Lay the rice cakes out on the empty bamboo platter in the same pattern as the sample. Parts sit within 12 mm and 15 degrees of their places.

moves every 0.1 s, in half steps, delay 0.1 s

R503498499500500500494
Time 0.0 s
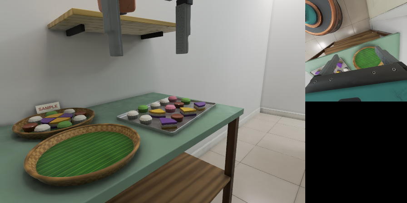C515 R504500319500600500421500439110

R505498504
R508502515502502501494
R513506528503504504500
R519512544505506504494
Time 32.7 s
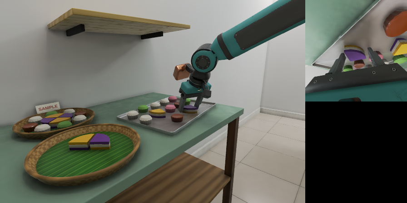C515 R538557427483590539408500460068

R500498500502500501479
hold
hold
R501498498500500500500
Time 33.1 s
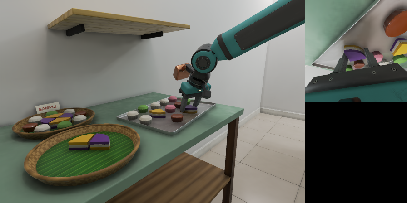C515 R538557427483590540408500460049

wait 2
R503490499
R503478499
R501458498500500500497
R495444491500500500496
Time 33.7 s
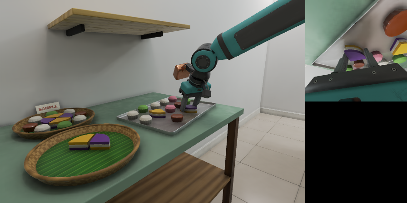C515 R538556427483590540408500460048

R474440475500504500508
R453444454500508500500
R430454434500510500508
R412464419500512500500
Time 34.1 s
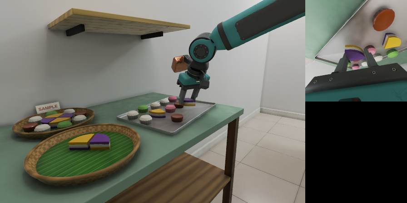C515 R535547423484590540407500462046

R403474410500514500500
R399482408500514500500
R400486407499514502500
R400490407499514502500
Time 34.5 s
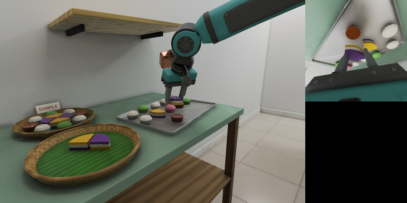C515 R519542410487590542405501469045

R400492407499514502500
R400496407498514499500
R400498407498514499500
R400500407498516499500
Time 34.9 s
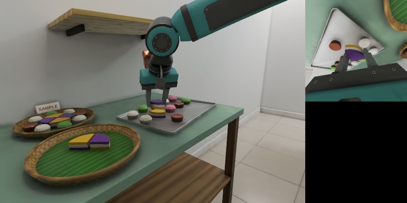C515 R502541394490590542403500478045

R400500407499516502500
R402502408499514502500
R402504408499514502500
R402506408500514500500
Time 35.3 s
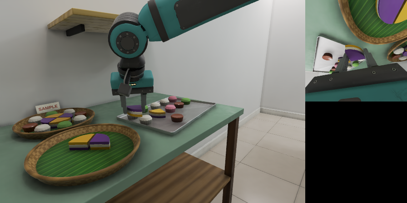C515 R485541379494590543401500487045

R400508407500514500500
R402510408500514500500
R408512413499514502500
R418514421499512502500
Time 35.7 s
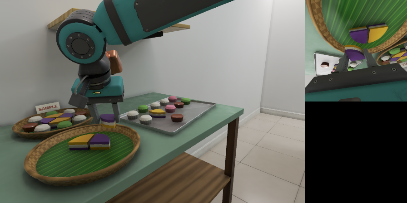C515 R468543363498590543400500495045

R431514435499510502500
R445514448500508500500
R459512461500506500500
R473508472
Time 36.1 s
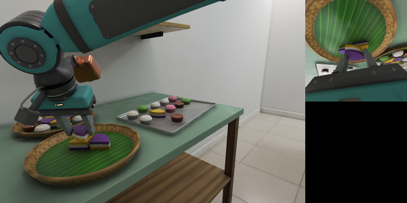C515 R454546350501590543400500502045

R487504485
R494498493499502502500
hold
hold
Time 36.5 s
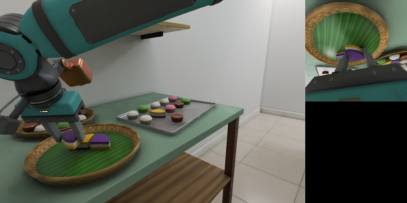C515 R452547348501590543400500503045

R503498499
hold
hold
hold
R504496500
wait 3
R502504501
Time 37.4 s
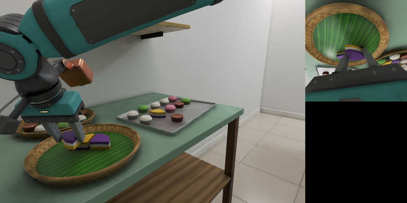C515 R452547348501590543400500504045

R503514504
R503526504
R503534504
R502534501
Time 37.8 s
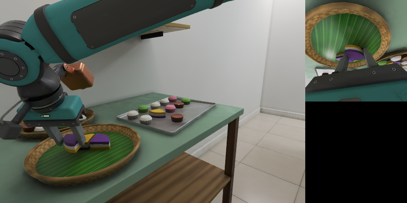C515 R452550348501590543400500504045

R502530501
R503520499
R503510499
R503502499
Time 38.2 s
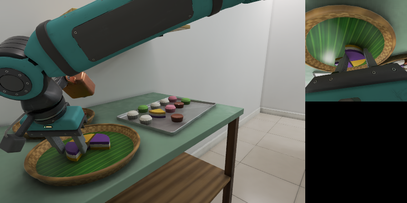C515 R452556348501590543400500504045

R503500499500500500513
hold
hold
hold
hold
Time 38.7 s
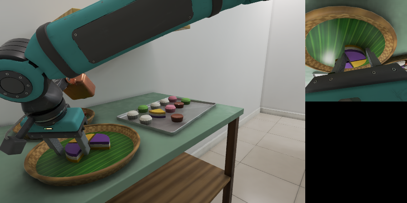C515 R452556348502590543400500504058

R502488496
R502476490
R501460483
R506448483
R524444505500504500500
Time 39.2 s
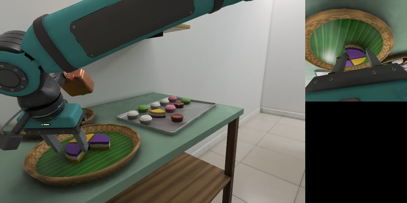C515 R452551346501590543400500504058

R546446535500508500506
R567454569500512500500
R581466591500514500506
R587478603500516500500
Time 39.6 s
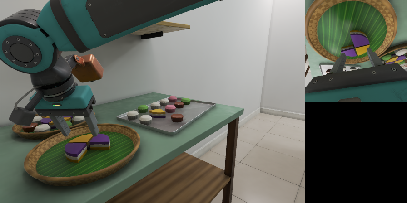C515 R459545353503590543400500508070

R588486608500518500507
R588490608500518500500
R588494610501518498506
R588496610503518499500
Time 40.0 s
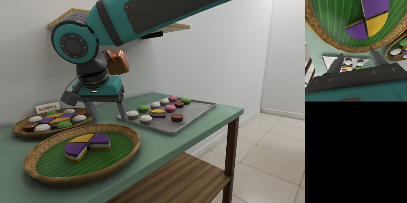C515 R475543373508590542402500519083

R585500611503518499507
R585502611502518501500
R584504608500516500500
R580506602500516500500
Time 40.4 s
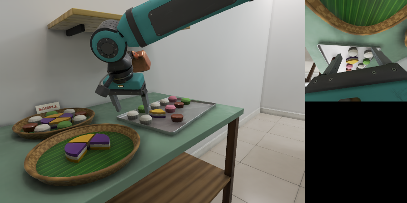C515 R487543389512590541404500528090

R573508594501514498500
R562510580503512499500
R552510564503510499500
R538508547502508501500
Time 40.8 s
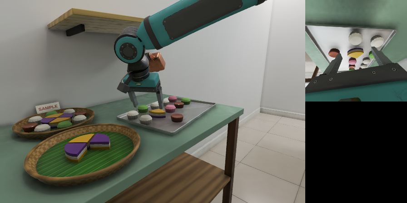C515 R499545405516590540407500536090

R525506532500506500500
R514504518
hold
hold
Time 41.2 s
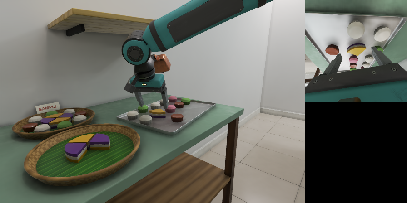C515 R503547410517590540408500539090

hold
R505506503
R507516508
R509530513
R511540519
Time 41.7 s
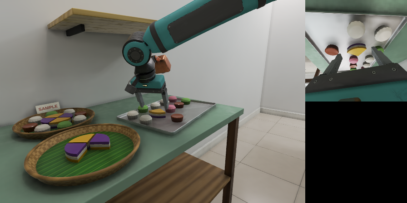C515 R503548411517590540408500539090

R509540518
R510536516
R508524511
R506514507
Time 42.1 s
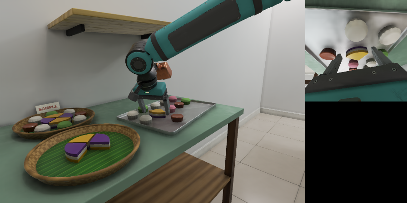C515 R504555413517590540408500539090

R505506504
hold
hold
R503496499500500500475
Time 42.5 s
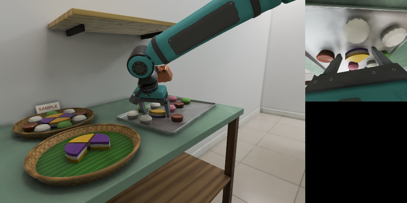C515 R505557415517590540408500539090

hold
R503498499
R502498501
hold
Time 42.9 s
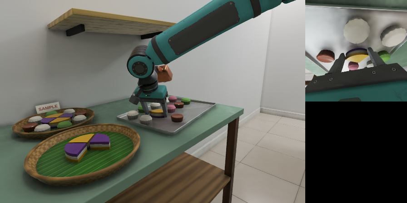C515 R505557414517590540408500539067

hold
hold
R503498499500500500497
R503498499500500500496
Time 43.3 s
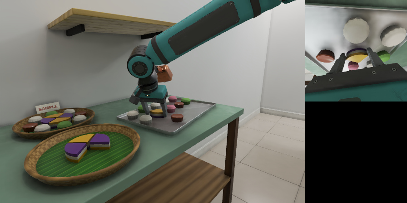C515 R505557415517590540408500539065

R503498499502500501508
R503498499500500500508
R503496499
R503488499
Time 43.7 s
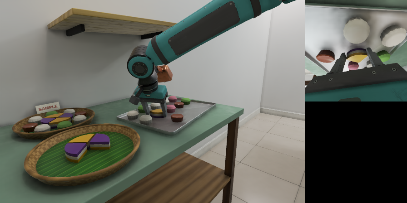C515 R505557414517590540408500539064

R503476499
R502458496
R498444490501498503500
R485442471501488503500
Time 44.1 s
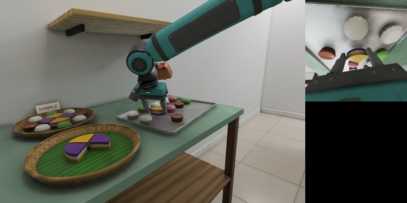C515 R505553414517590540408501539063

R473450450500476500500
R462464427500464500500
R455472413500458500500
R452478405500454500500
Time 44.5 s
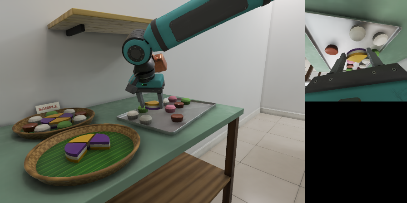C515 R499545404510590543402500522063

R448484403500452500500
R447490402499452502500
R448494400499452502500
R448496398499452502500
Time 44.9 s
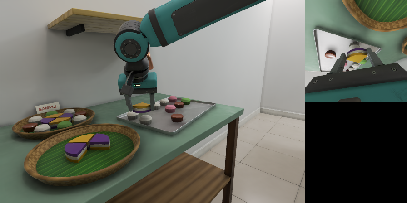C515 R490543387498590544400500495063

R450498399499452502500
R448500398499452502500
R448500398497452501500
R448502398498452499500
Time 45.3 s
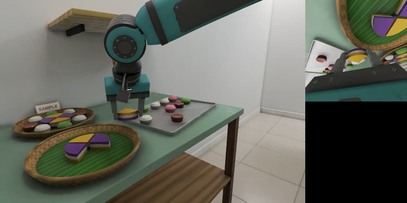C515 R482543373487590542404500471063

R450506399500454500500
R452508405499456502500
R457510413499460502500
R463510428497466501500
